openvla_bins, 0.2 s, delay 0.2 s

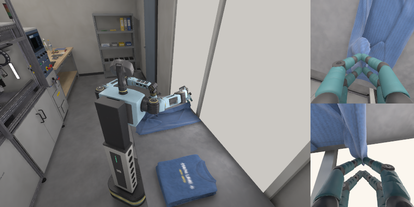R 395 -28 1617, 49 52 70, -26 -68 68, 0, tips 18 -6 131, 19 9 131, -19 6 132, -19 -4 132. L -16 20 1420, 2 77 64, 55 53 -65, 0, tips 19 2 131, 19 -7 133, -19 -7 132, -19 7 132. Base. Camera 1810, 1 -83 -56

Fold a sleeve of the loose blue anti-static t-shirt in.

132 134 118 125 127 130 0 128 128 128 128 128 128 128 128 128 128 128 128 130 140 124 129 128 126 0 128 128 128 128 128 128 128 128 128 128 128 128 128 128 128
